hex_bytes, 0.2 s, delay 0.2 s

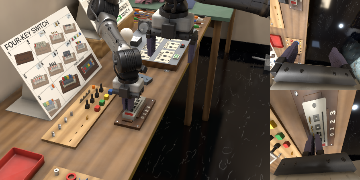R -22 680 996, 0 100 1, 94 0 -34, 7. L 93 387 803, 0 100 0, 94 0 -34, 94. Base. Camera 1528, 0 53 85, 100 0 0

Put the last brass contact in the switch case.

7CA7AF787800800800E86800800800800800800000800800800
